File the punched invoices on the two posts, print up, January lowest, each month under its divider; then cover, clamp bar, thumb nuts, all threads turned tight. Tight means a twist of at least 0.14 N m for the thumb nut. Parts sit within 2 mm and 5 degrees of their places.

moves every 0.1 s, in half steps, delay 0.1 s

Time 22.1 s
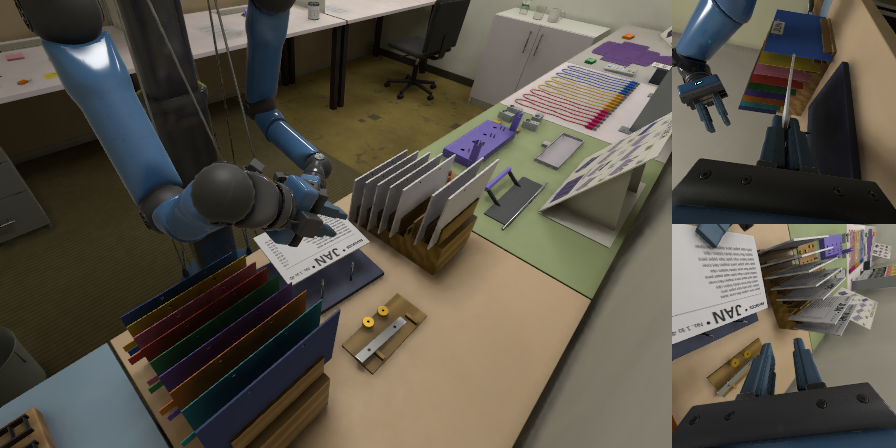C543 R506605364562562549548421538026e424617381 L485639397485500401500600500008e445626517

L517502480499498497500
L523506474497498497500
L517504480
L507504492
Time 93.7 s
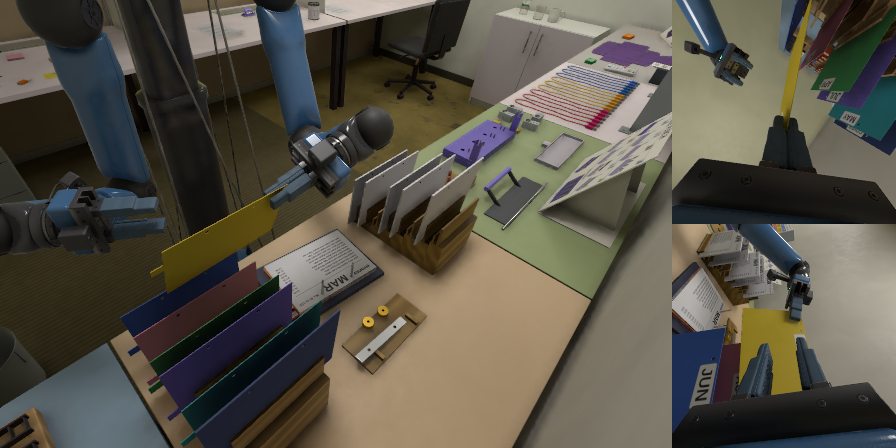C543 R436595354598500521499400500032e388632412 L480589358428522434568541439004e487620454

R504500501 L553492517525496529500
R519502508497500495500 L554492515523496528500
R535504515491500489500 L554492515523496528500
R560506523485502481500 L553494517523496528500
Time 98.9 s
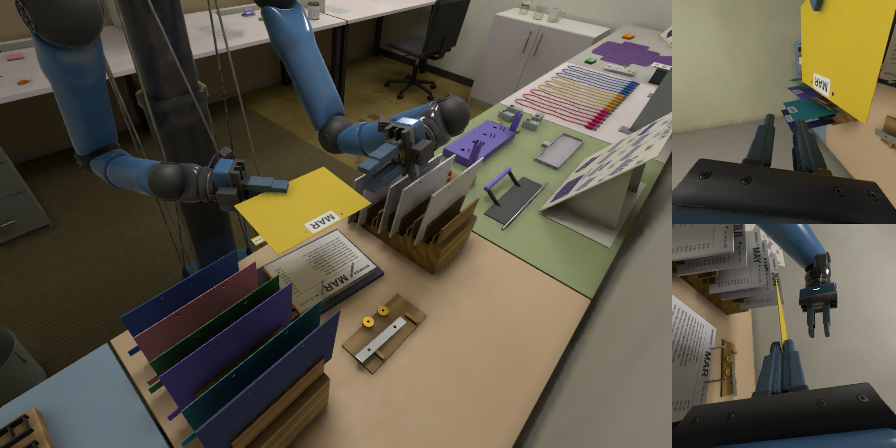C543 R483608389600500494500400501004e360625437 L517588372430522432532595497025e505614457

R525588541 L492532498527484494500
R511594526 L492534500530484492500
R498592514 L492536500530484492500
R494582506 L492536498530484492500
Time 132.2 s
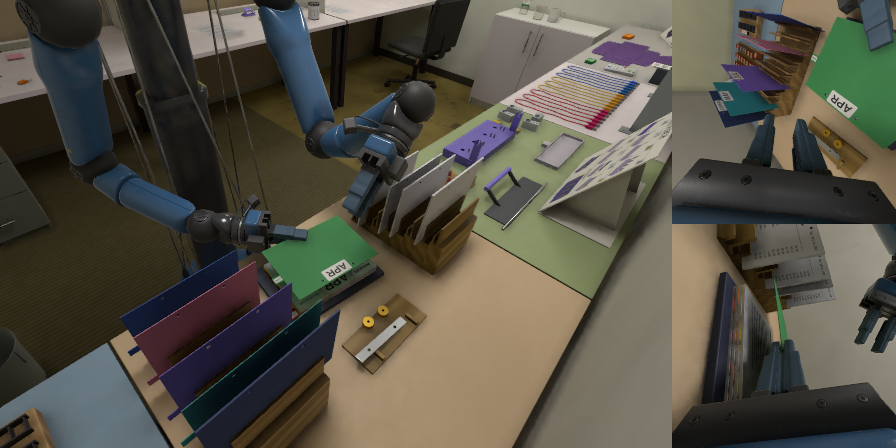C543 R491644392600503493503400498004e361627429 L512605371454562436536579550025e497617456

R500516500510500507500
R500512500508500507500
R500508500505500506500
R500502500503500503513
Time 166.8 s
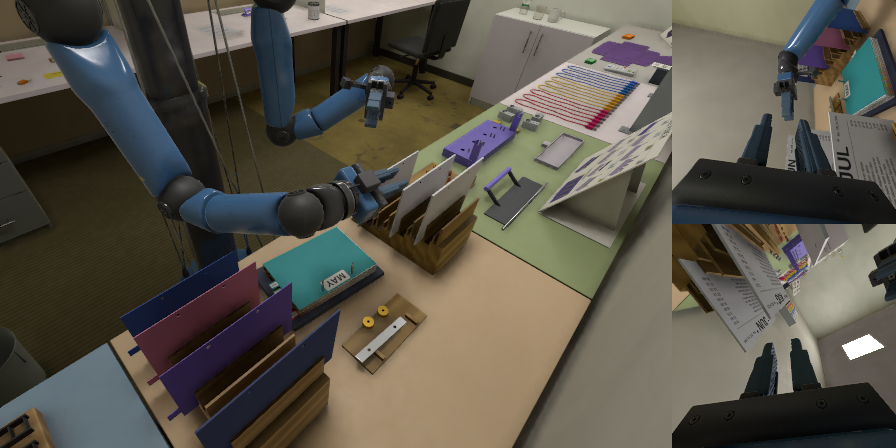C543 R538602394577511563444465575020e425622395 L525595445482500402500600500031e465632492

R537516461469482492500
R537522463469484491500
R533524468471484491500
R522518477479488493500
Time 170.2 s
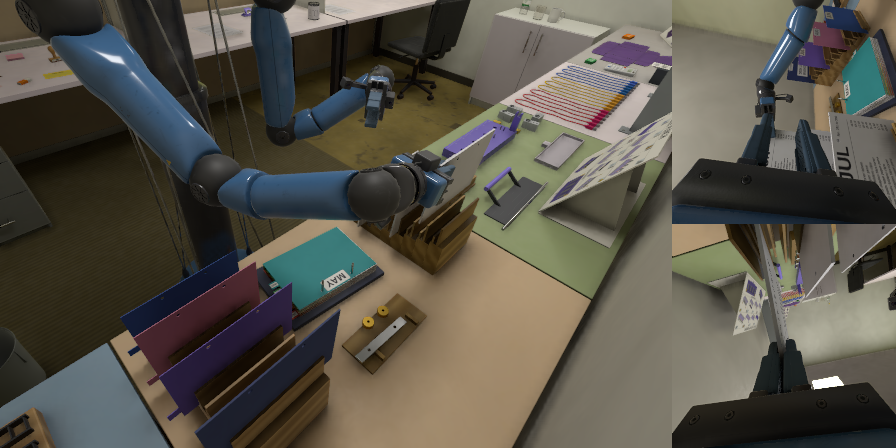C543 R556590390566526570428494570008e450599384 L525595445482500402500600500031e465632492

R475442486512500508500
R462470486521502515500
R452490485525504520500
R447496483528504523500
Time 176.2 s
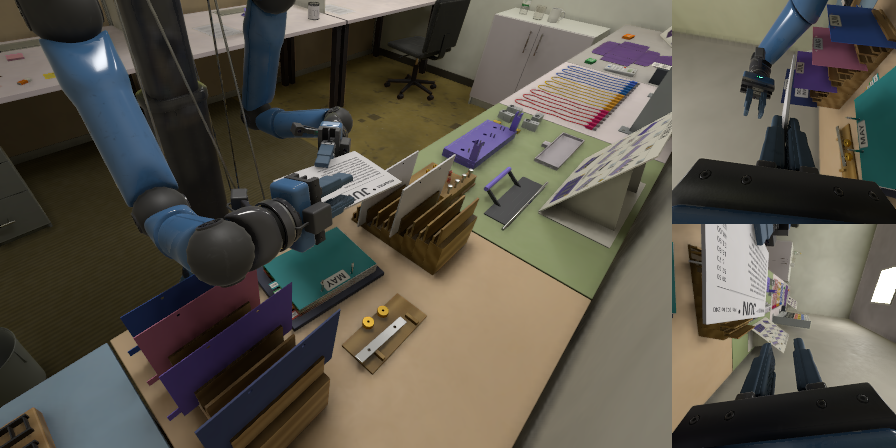C543 R509586363564516575489405530026e425613374 L496606402485496401502600496008e444628509

R497534503491516529500 L462588475
R497536503493516529500 L475598492
R495536503492518531500 L485598502
R493536502491518531500 L492582506
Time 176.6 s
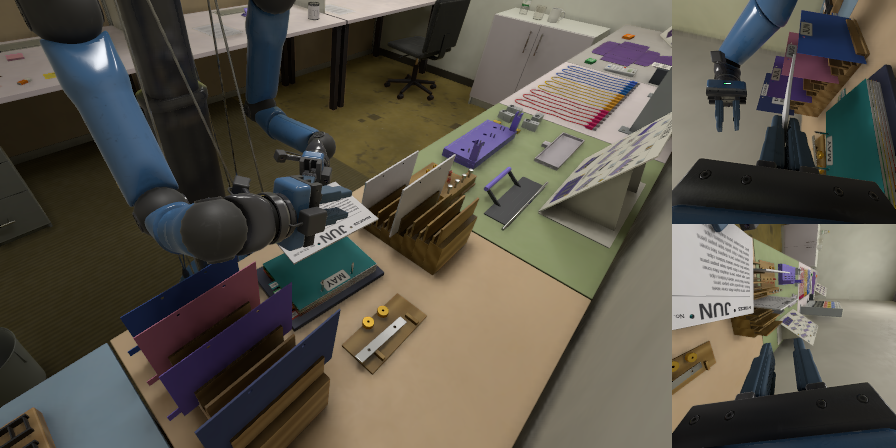C543 R508594364567535565514408536026e423615377 L487625396485500401499600500008e445626517

R493536502491516529500 L494562506
R493534502493516529500 L497534503
R496530501494514527500 L499512502
R496520501495510517500 L500502500
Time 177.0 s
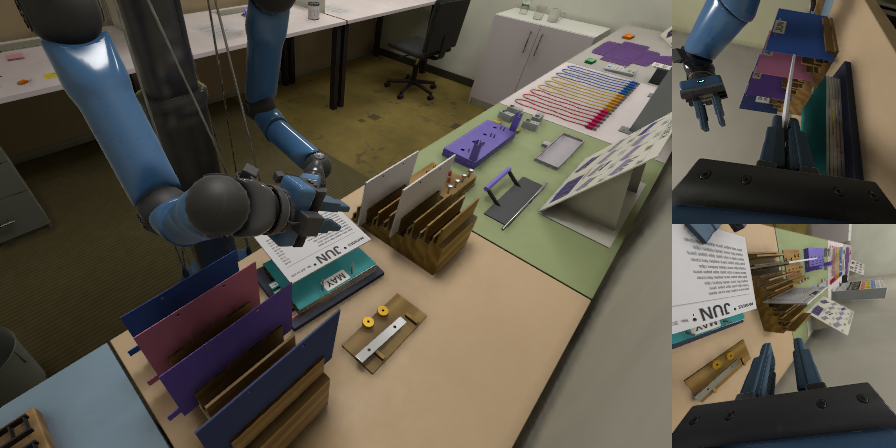C543 R507602364565554554539416538026e423616380 L486639397485500401499600500008e445626517

R497510501497506510500
R498504499499502504500
R500500500
hold
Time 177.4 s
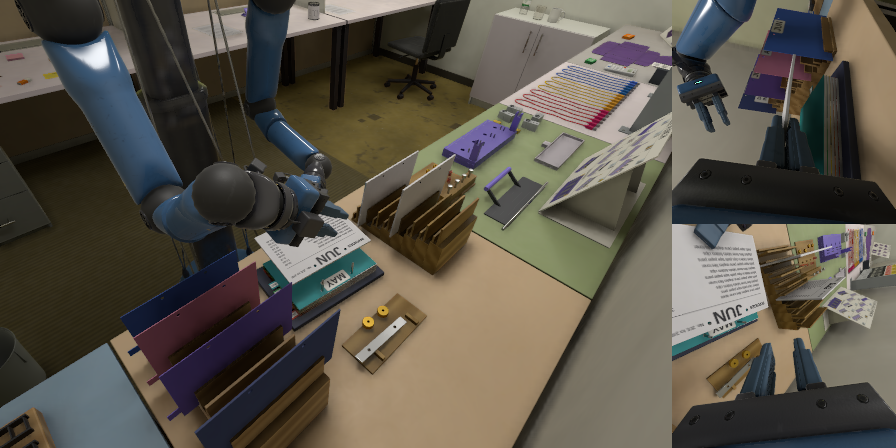C543 R506605364562561549549421538026e424617381 L486639397485500401499600500008e445626517

hold
L504500495
L510502486
L518504476501500498500
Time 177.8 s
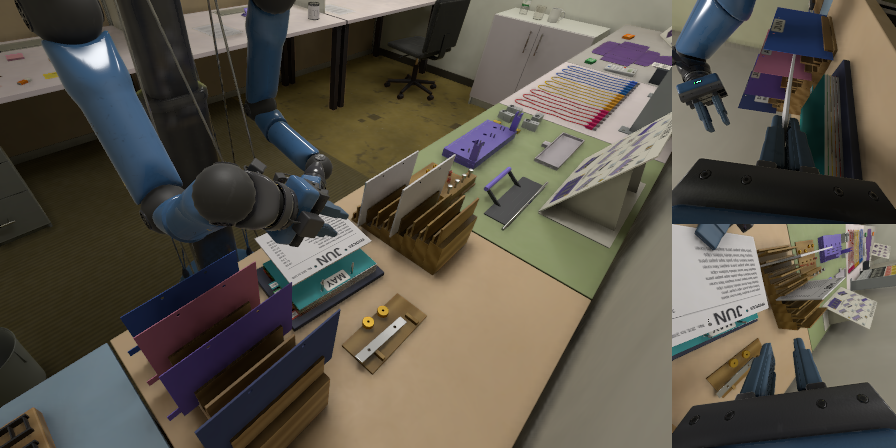C543 R506605364562561549548421538026e424617381 L486639396485500401499600500008e445626517

L522504471
L515504479
L504506493
L500508500
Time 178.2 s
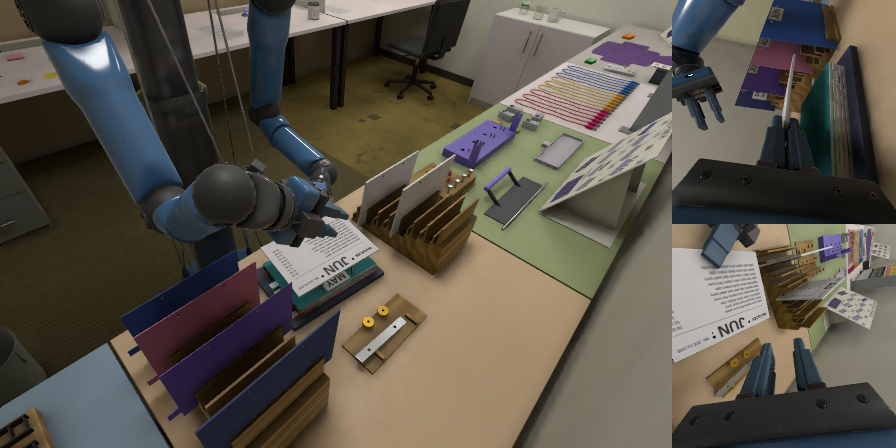C543 R506605364562561549548421538026e424617381 L490641392485500401500600500008e449628512

L499514502500500500500
L500520500503500503500
L501520498506500506500
L501516498510500507500
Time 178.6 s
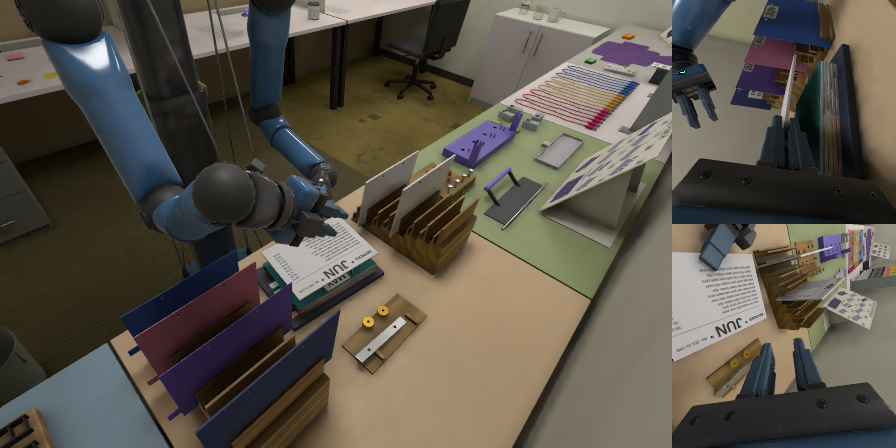C543 R506605364562561549548421538026e424617381 L490644392485502401498600502008e450628511

L502512501510500507500
L500506500508500507500
L500500500505500504510
hold
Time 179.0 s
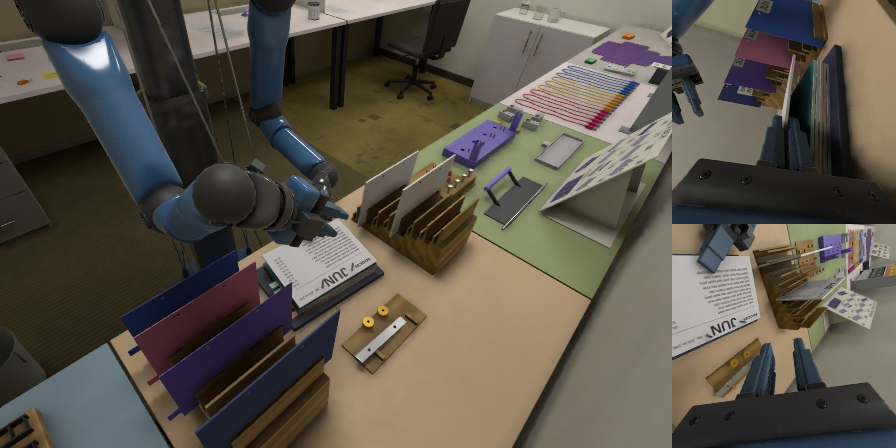C543 R506605364562561549548421538026e424617381 L490646391485508401493599509008e450628511

hold
L500500500
hold
hold
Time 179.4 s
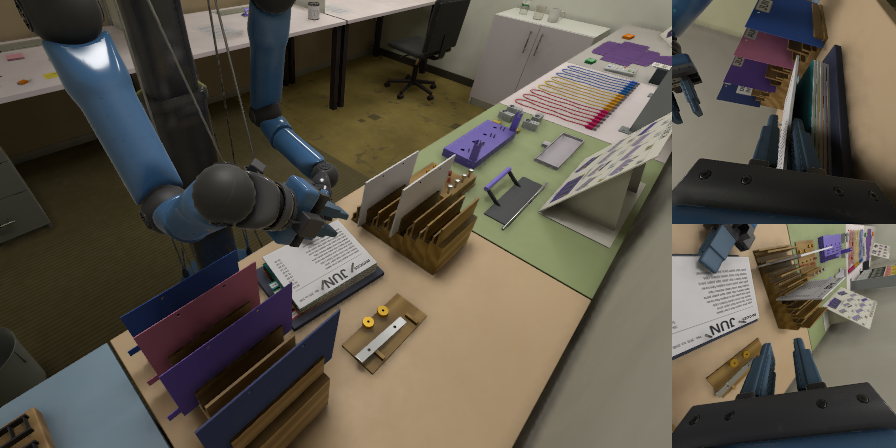C543 R506605364562561549548421538026e424617381 L490646391485509401493599510018e450628511

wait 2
R490498499501502498506 L501498517
R478496497502504494500 L503496537500502500500
R453492496505508489500 L505494550
R429490493508512481500 L507492552500502500500
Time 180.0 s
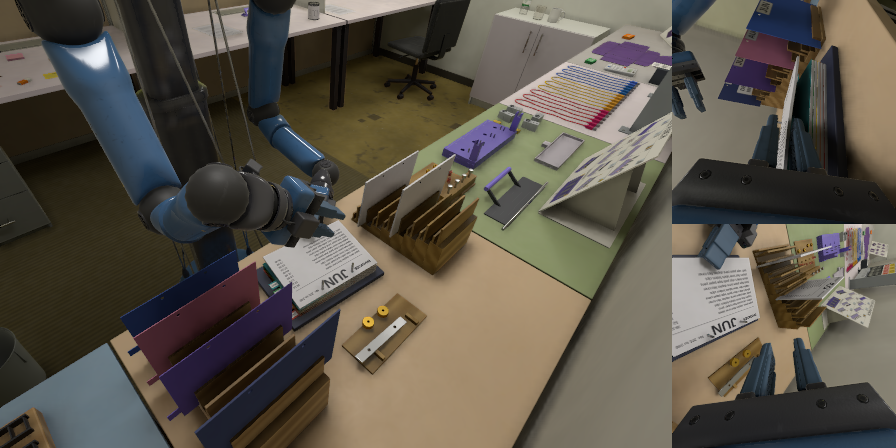C543 R504605364564560548547420537026e422618381 L491646395484509402493599510018e447628512

R413488490511516478500 L504484535499504497500
R409488489511516478500 L497472510497506491500
R410488487512516476500 L485454487493510481503
R410488487512516476500 L475438473489512476503
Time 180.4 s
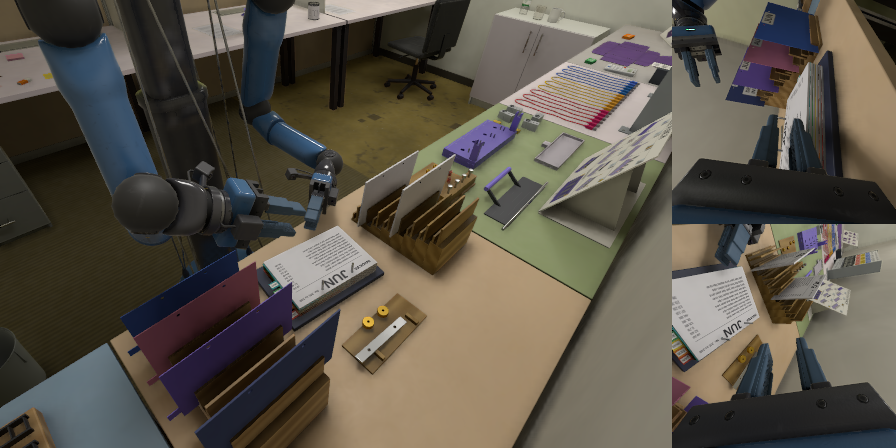C543 R486602362577546544538411526032e407625388 L491642403482508402496600509018e442626512

R410488487512516476500 L466430460486514471503
R408486486510516476500 L459428452487516469500
R408486486509516478500 L453432450487516469500
R408488486511516478500 L450442451487516469500
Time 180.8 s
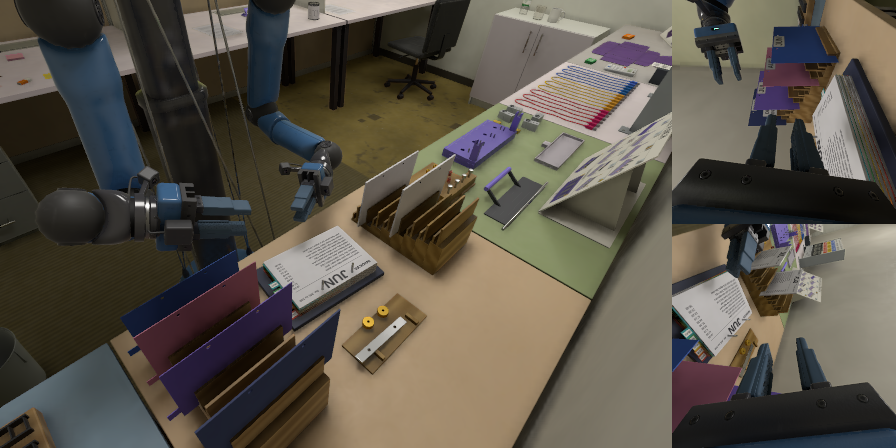C543 R466599358589527536524404514032e394630399 L484628394473504404518598499021e448628512

R408488486512516476500 L451462449487516469500
R408488486512514476500 L453482450486516471500
R420490488510512480500 L455494450486516471500
R438492489507510485500 L455500448487516469500
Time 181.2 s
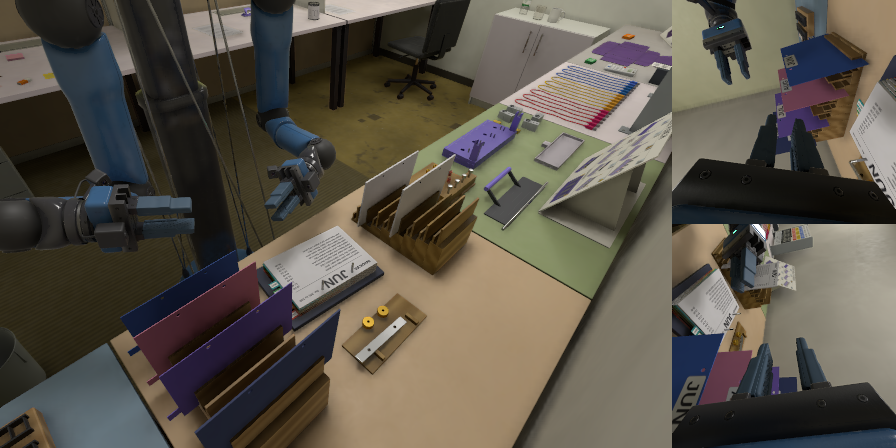C543 R445596355596508526508400504032e389631409 L473619383462502408540590486021e457630506

R464494493503506490500 L455500448487516469500
R487498496 L460500454489516469500
L473502466489514469500
R500500500502500501500 L486502479487516469500
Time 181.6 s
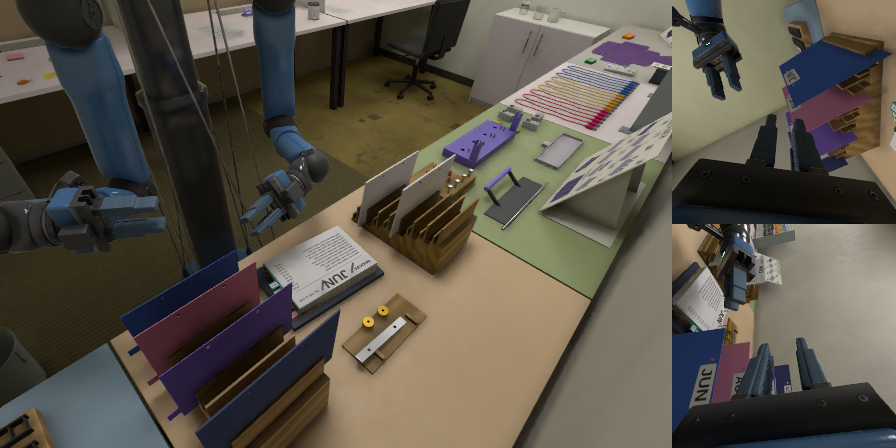C543 R436595354598500521500400501032e388632412 L463619371450504413560574470021e464632494

L497500491487516469500
L501500496487516469500
L503502497489514469500
L503502497489514469500
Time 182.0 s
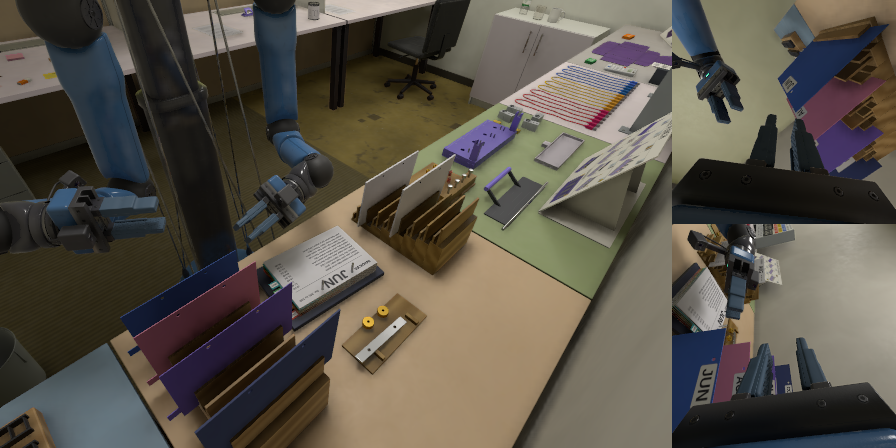C543 R436595354598500521500400500032e388632412 L462619368443508418570557457021e466632489

L503502497487516469500
L503504497487516469500
L503510497489516469500
L505516497489516469500
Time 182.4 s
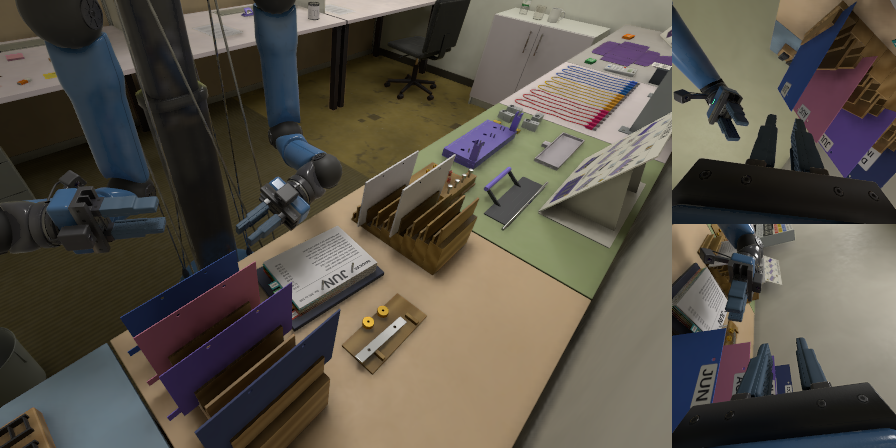C543 R436595354598500521500400500032e388632412 L463620368436515424575535444021e469631483

L505520497487514469500
L503524499488514471500
L503516499491510481500
L503508499495506488500
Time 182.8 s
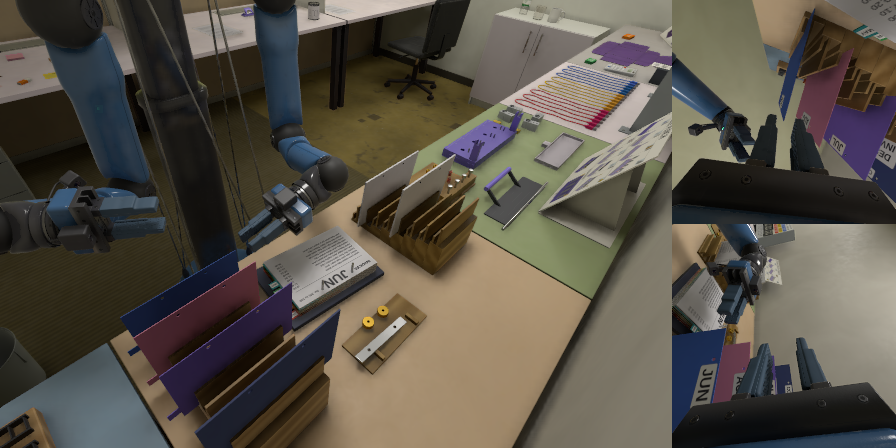C543 R436595354598500521500400500032e388632412 L463625367432524430573511433021e471630479

L500504500
hold
hold
hold
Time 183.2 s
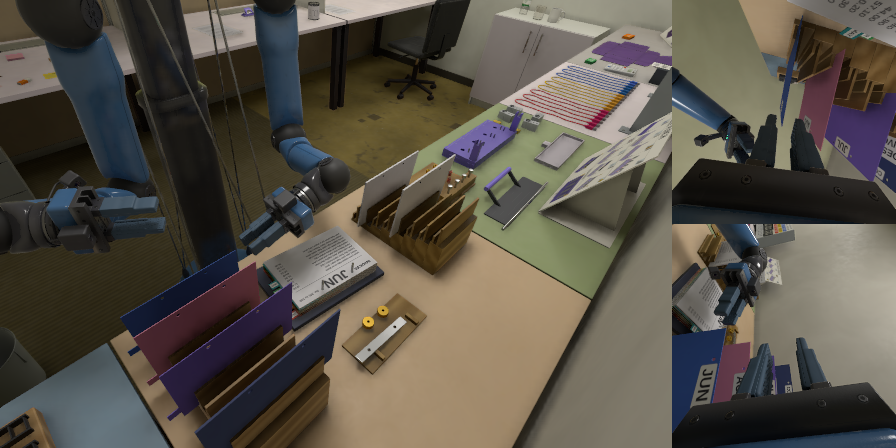C543 R436595354598500521500400500032e388632412 L464626367432526432572506431021e471630478

L492502491
L483506482
L465512466
L454518454
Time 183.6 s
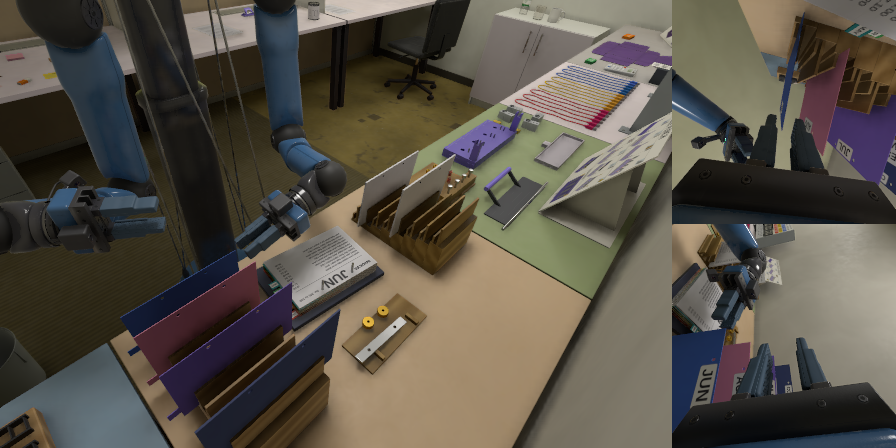C543 R436595354598500521500400500032e388632412 L461627364432526432572506431021e471630477

L460514460
L476508476
L490502491
hold
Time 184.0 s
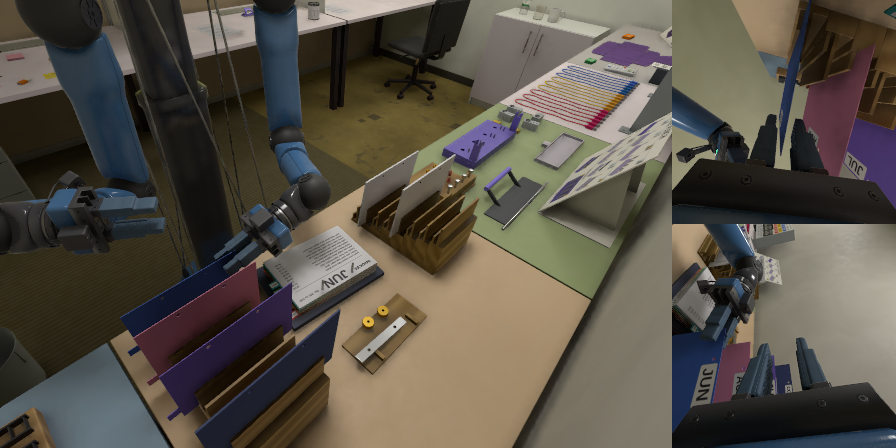C543 R436595354598500521500400500032e388632412 L453630357432526432572506431021e471629472

hold
L500500500500500500479
hold
hold
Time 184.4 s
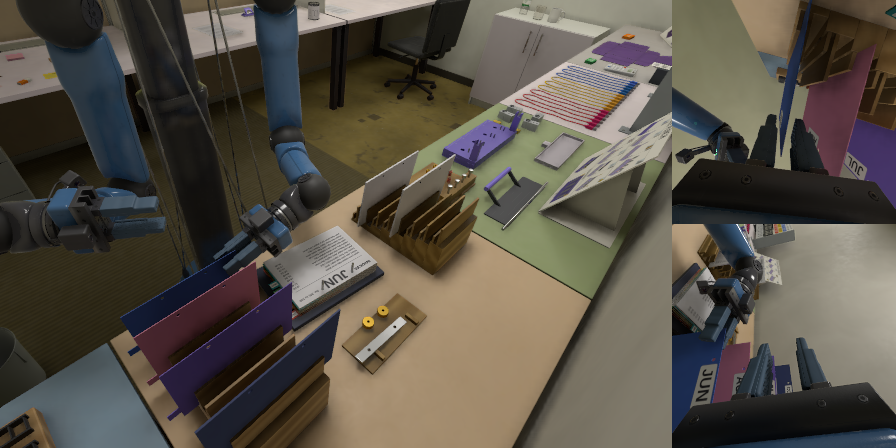C543 R436595354598500521500400500032e388632412 L453630357432526432572506431021e471629472

hold
hold
R500500500
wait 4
L502500501
hold
hold
L504490501
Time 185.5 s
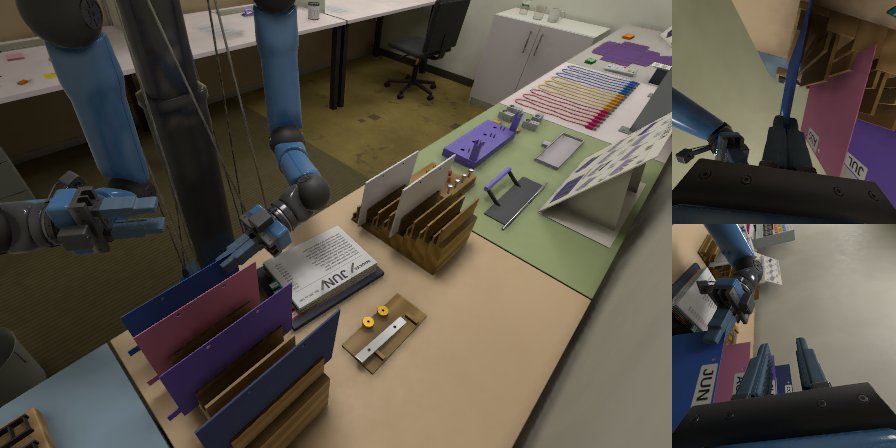C543 R436595354598500521500400500032e388632412 L453630357432526432572506431004e471629472

L506476502
L509446505
L513418506
L517402507
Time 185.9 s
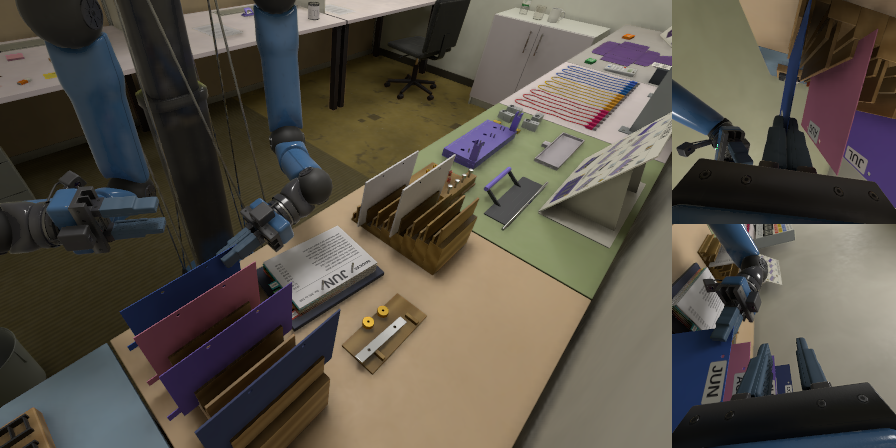C543 R436595354598500521500400500032e388632412 L455624357432526432572506431004e471629471

L516400509
L516404509
L520414508503500505500
L531440508510498514500
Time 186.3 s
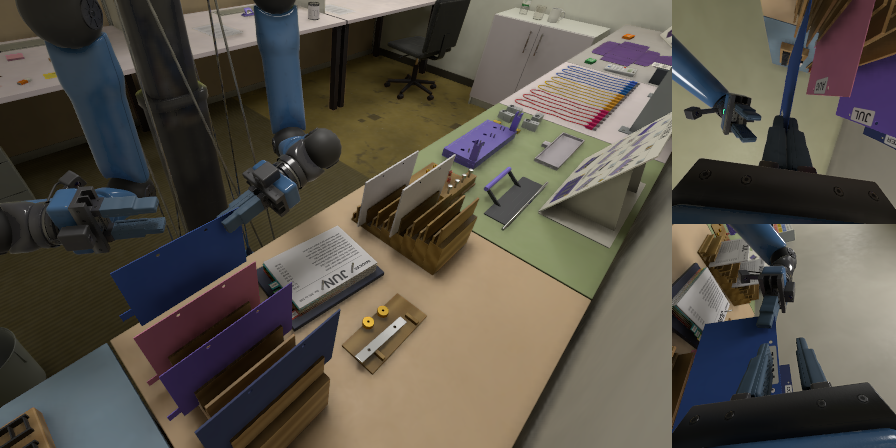C543 R436595354598500521500400500032e388632412 L458602359432526431572506431004e475627465

L544466507517498520500
L554480508519498525500
L560486508523496528500
L563488507523496528500
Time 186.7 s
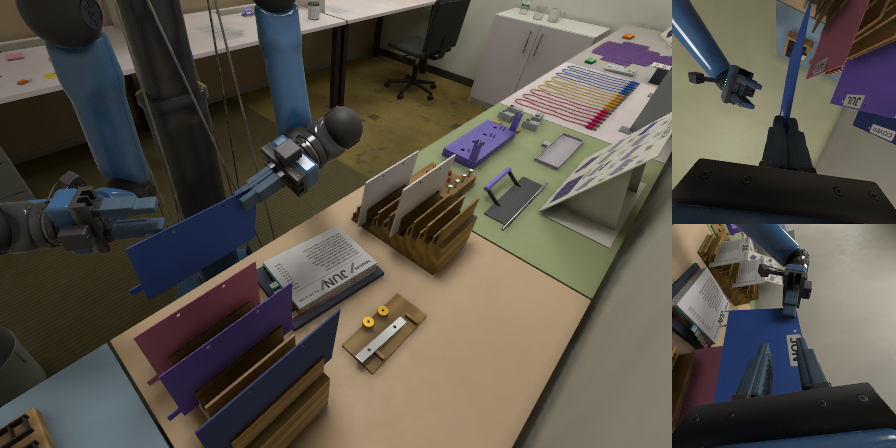C543 R436595354598500521500400500032e388632412 L467593361430524433571524434004e481624459

L561490506523496528500
L560490508525496529500
R504500501499500497500 L560490508525496529500
R517502507495500494500 L563488507523496528500
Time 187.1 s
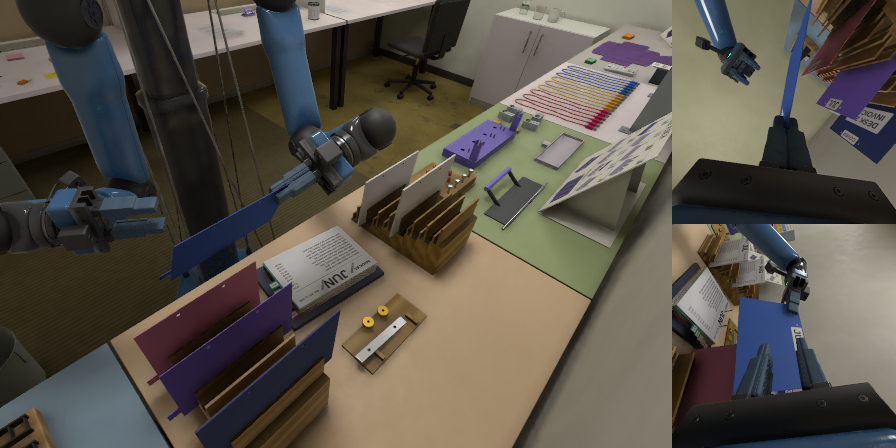C543 R436595354598500521500400500032e388632412 L481591363427520435565550443004e488622457

R536504513491500489500 L563488507523496526500
R562506523485502481500 L562488509523496526500
R578510531481502473500 L562488509523496528500
R580510531479502473500 L556490507525496529500
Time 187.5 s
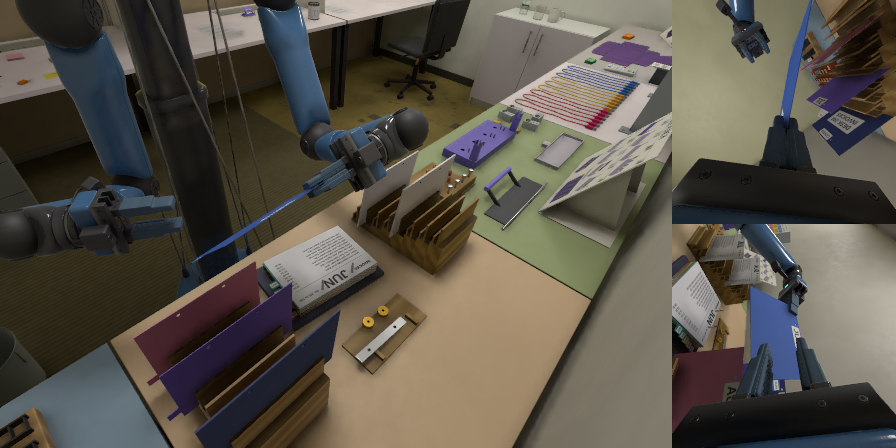C543 R444596356598493521491401507032e389632418 L495588364425516436553572456004e495618455

R573510529482502476500 L546490506525496529500
R548508519489502482500 L527494502523496528500
R522504509495502490500 L511496499519496525500
R508500502497500497500 L502498501516498517500
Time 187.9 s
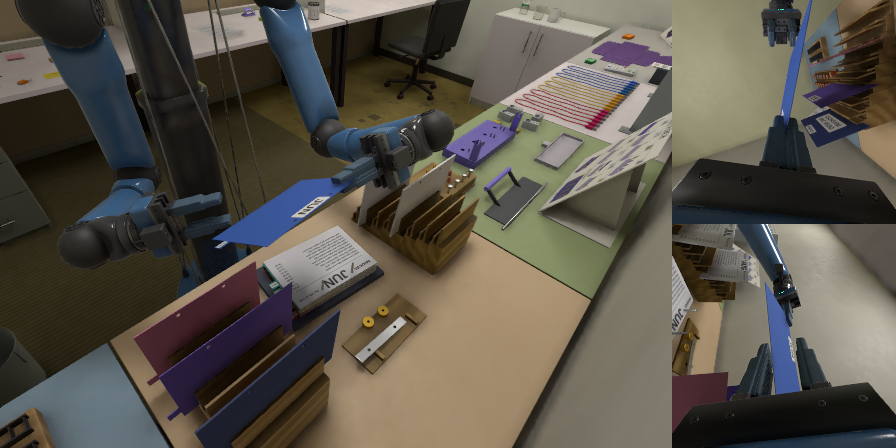C543 R460598363595478522474405519032e386631426 L505586366424511436536589472004e501616455

L499498502509498511500
hold
L500500500
L500500500500500500500
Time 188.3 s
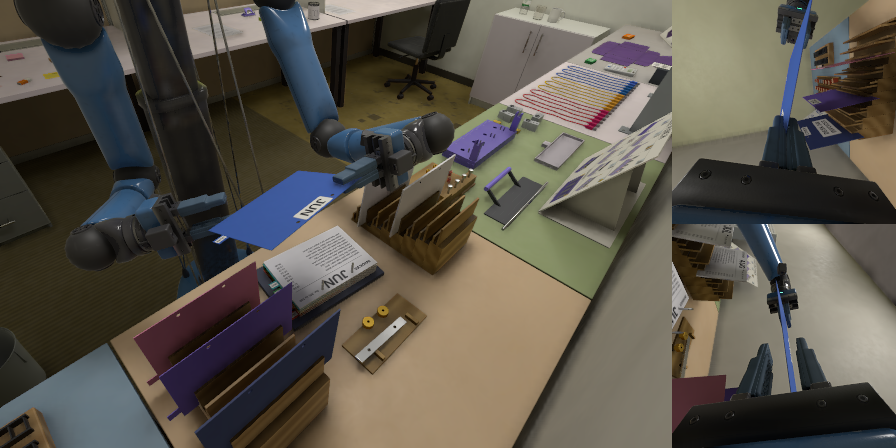C543 R461599363595477522472406520032e386631425 L506586366424509436528594480004e501616455

hold
R502498501
R510496503
R525494506
R549488511
